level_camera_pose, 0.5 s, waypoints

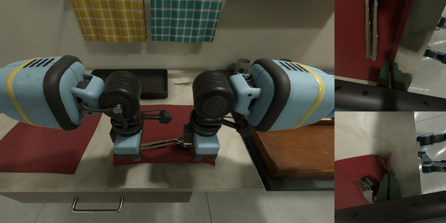R 85 375 200, 1 100 -6, 0 -6 -100, 2. L -87 376 201, -1 100 -6, 1 -6 -100, 6. Base. Head 0 45. Camera 1207, 0 71 71, 100 0 0
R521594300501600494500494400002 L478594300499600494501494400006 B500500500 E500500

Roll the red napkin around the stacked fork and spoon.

R521588307501596473500473404000 L478588307499596473501473404004
